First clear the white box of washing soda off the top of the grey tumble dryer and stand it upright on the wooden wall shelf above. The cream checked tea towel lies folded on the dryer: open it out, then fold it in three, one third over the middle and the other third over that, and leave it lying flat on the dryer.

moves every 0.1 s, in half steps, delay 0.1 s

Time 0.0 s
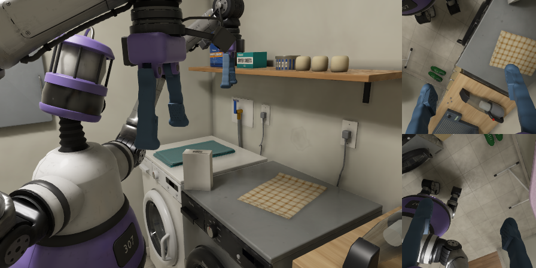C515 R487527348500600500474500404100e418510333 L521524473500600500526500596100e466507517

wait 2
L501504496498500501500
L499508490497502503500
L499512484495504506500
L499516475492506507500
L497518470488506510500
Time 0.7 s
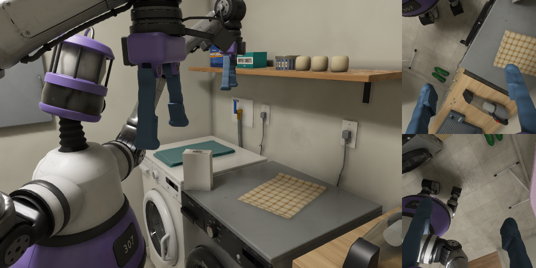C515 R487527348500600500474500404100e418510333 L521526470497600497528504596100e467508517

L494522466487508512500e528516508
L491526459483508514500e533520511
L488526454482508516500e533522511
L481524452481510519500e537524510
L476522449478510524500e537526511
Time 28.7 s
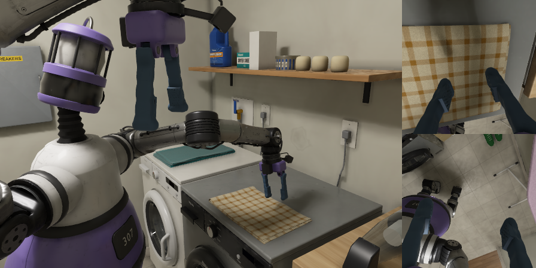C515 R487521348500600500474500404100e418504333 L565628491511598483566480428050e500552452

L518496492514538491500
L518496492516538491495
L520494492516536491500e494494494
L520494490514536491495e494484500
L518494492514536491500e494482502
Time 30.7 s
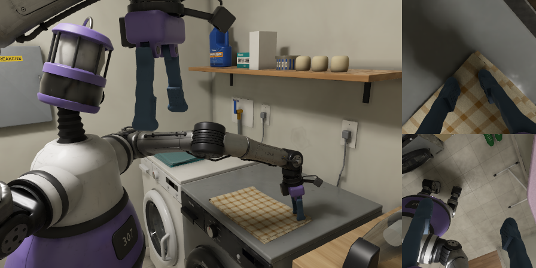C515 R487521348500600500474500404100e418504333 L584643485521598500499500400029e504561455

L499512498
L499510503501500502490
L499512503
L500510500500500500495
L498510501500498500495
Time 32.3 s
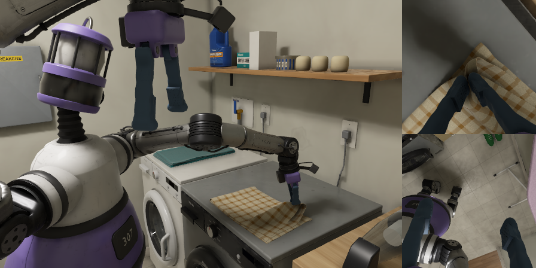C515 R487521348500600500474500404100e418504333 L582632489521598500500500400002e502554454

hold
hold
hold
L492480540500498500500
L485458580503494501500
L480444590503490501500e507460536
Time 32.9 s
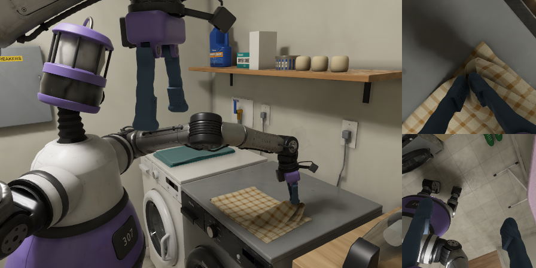C515 R487521348500600500474500404100e418504333 L581631493521598500500500400002e502553456

L476440585502490499500
L473436580502492499500
L471438580503492501500
L467442584503490501500
L466450584503490501500
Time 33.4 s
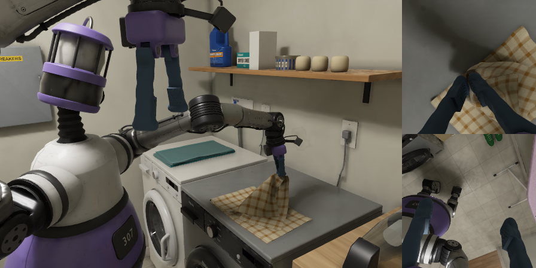C515 R487521348500600500474500404100e418504333 L573613519520598504510502401002e503540466

L462456585503490501500
L460462588503488501500
L457470591503488501500
L453480592503488501500
L451490593503488501500
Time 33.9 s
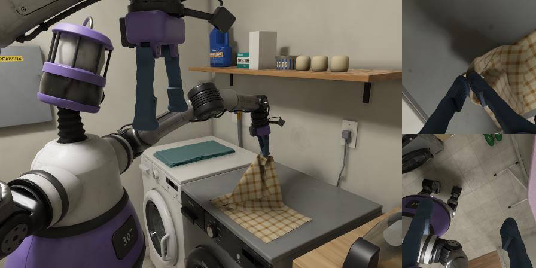C515 R487521348500600500474500404100e418504333 L563602541519598508519504402002e503535475

L449498591503488501500
L446510590503488501500
L445520586503488501500
L445530584503488501500e505500555
L443538581503488501500
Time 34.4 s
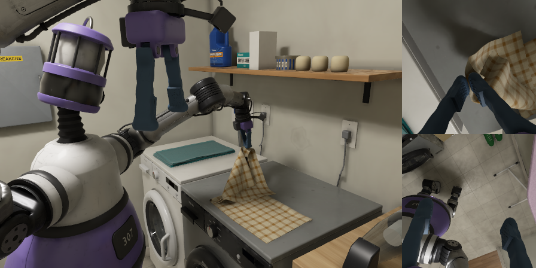C515 R487521348500600500474500404100e418504333 L549603566517598511531506405002e505533489

L444544576503488501500
L445550574503490501500
L446558569503490501500
L448564562503490501500
L452566555503490501500
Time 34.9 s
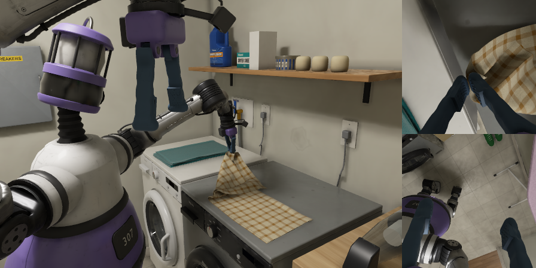C515 R487521348500600500474500404100e418504333 L533617588515598514540507409002e507537506

L456564547503492501500
L462560539501494502500
L468560531500494500500
L470560526
L473556521503496501528
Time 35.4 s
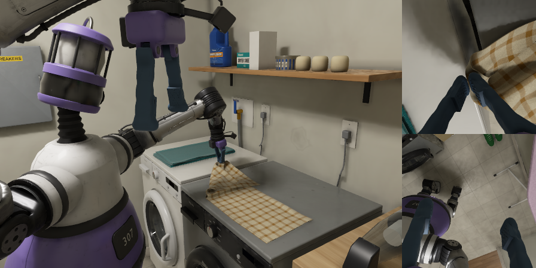C515 R487521348500600500474500404100e418504333 L521634600512598516547508412002e508545520

L483532514
L494508506
L497500503
L497502503
L497504505
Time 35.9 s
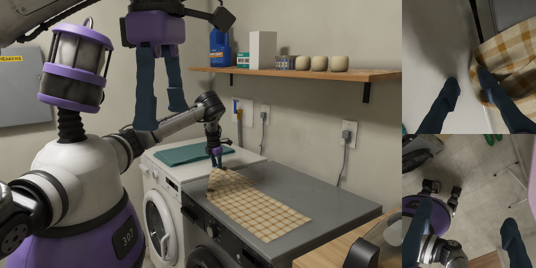C515 R487521348500600500474500404100e418504333 L517642604511598517548510413030e508548525

L496504508
L493502513
L489500518
L488500521
L488500521
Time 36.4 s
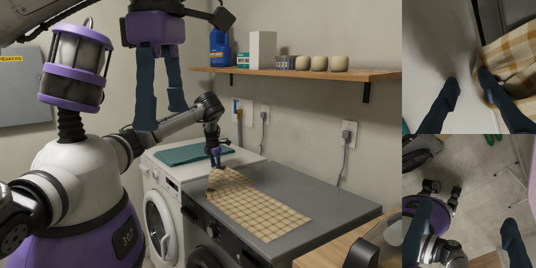C515 R487521348500600500474500404100e418504333 L515643607511598517548510413030e507549528

L488500521
L489494518
L490462503
L493428485
L513420469497502499500
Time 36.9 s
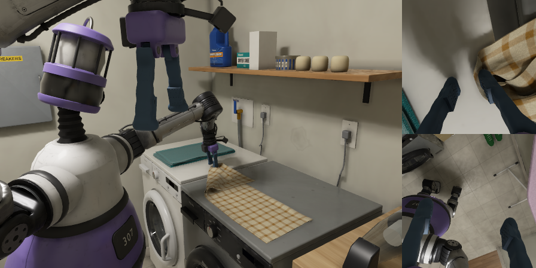C515 R487521348500600500474500404100e418504333 L512637611511598517548510413030e505545528

L537432459497506497505
L557452453495510497500
L568464449495512497507
L574468450494512495500
L574470450494512495503
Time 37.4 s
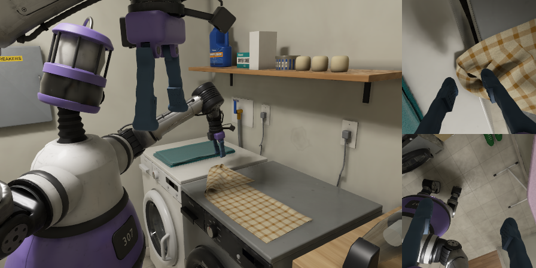C515 R487521348500600500474500404100e418504333 L523623600515598513543506410037e506539518

L572470448494512495500
L567474452492510496500
L543484470495506497500
L514494491
hold
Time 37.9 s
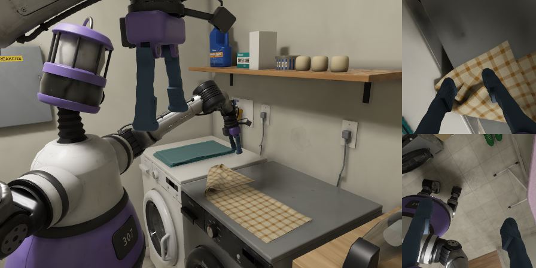C515 R487521348500600500474500404100e418504333 L541615587519598507534500406040e507538510

hold
hold
hold
L498502501
hold
hold
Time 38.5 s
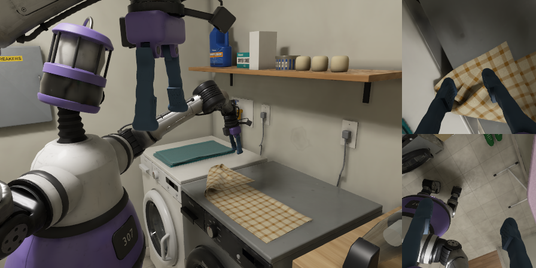C515 R487521348500600500474500404100e418504333 L541615587519598507534500406040e507537511

hold
L492524494497504511496
L483550486493506525492
L483560484491508530500
L483558484490508528496
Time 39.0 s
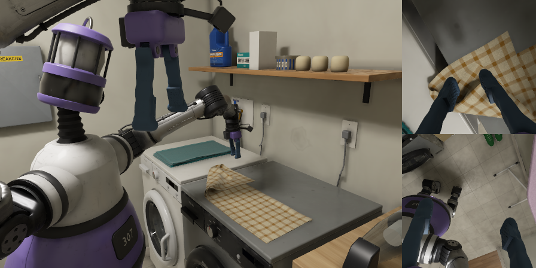C515 R487521348500600500474500404100e418504333 L539622585507600503531500405032e509542511

L483552486492508528500
L486548488491506526500
L489558491495504516500
L490568495
L493556498
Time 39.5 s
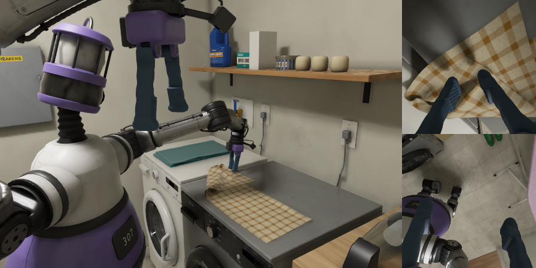C515 R487521348500600500474500404100e418504333 L534640582486599496525500403028e513558514

L497534499500500500493
L501516497
L501512496500500500490
L500512500500500500490
L499512503500500500491
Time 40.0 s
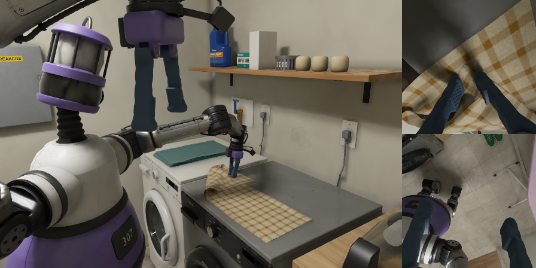C515 R487521348500600500474501404100e418504333 L534644581486599496525500403014e514560515

L499510503500498500496
hold
L499512503500500500495
hold
L497510505
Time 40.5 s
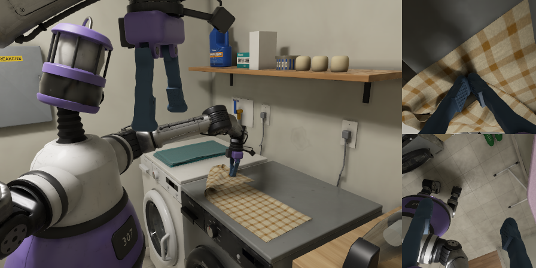C515 R487521347500600500474501404100e418504333 L534645581487599496525499403000e514560515

hold
hold
L499510503
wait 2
L487472504
L478438503
L485448500
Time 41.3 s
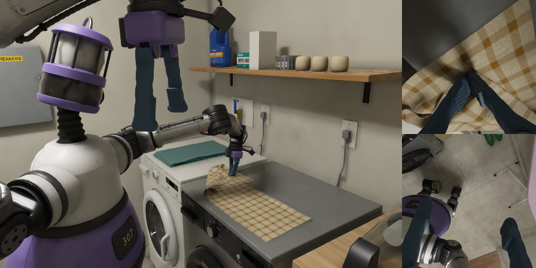C515 R487521348500600500474500404100e418504333 L533642582487599496525499403000e513558514

hold
hold
hold
hold
hold
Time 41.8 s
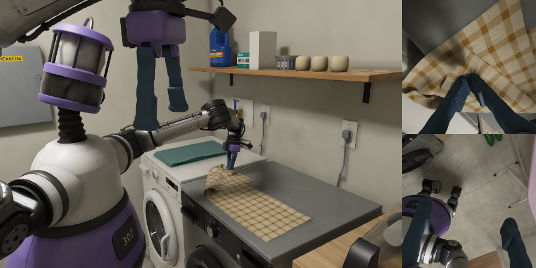C515 R487521348500600500474500404100e418504333 L531636582487599496525499403000e513554513

L499498498
hold
hold
hold
L507504502501510497536
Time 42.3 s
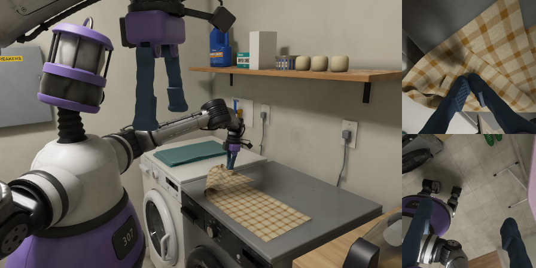C515 R487521348500600500474500404100e418504333 L531636582487599496525500403000e513554513

L512510505502518493500
L509524503
L503538501
L500538500500502500500
L500530500500502500493
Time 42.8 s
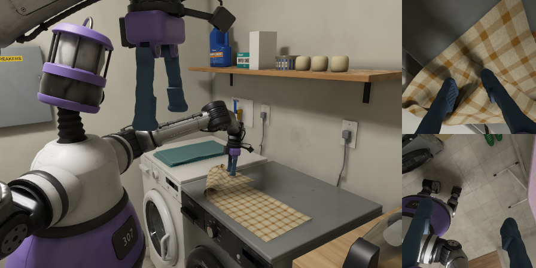C515 R487521348500600500474500404100e418504333 L533643582489599498517500401036e513557514

L501516497
L501510496500498500490
L500510500500498500490
L499510504500500500490
L499510503503500501490
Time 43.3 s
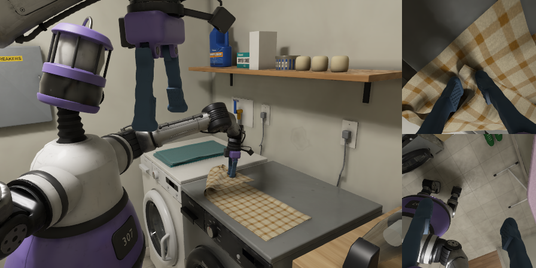C515 R487521348500600500474500404100e418504333 L533644582490599497517499401017e513557514

L498510501503500501492
hold
L499510503500500500495
hold
L499510498
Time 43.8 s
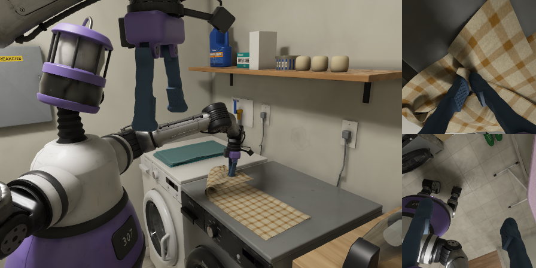C515 R487521348500600500474500404100e418504333 L533644582490600498516500401002e514558514

hold
hold
hold
L482470502
L467436502
L477446501
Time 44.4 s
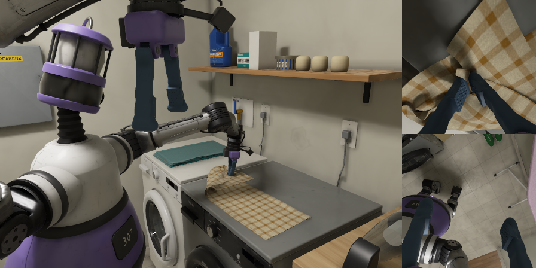C515 R487521348500600500474500404100e418504333 L531642582490599498517500401002e513555513

hold
hold
hold
hold
hold
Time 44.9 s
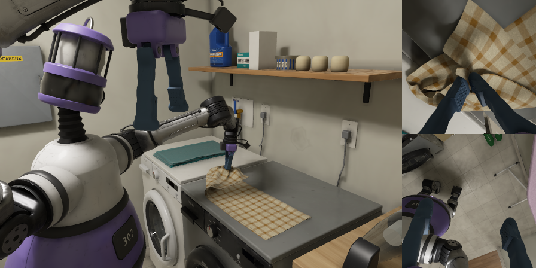C515 R487521348500600500474500404100e418504333 L529635582490599498517500401002e512551512

hold
hold
L513516502
L528530502
L532536502
